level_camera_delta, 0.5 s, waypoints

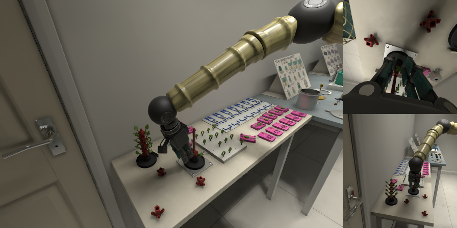R 22 427 483, 27 94 22, -59 -1 81, 23. Camera 506, -3 46 89, 100 7 0

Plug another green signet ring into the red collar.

R497493497500500500508
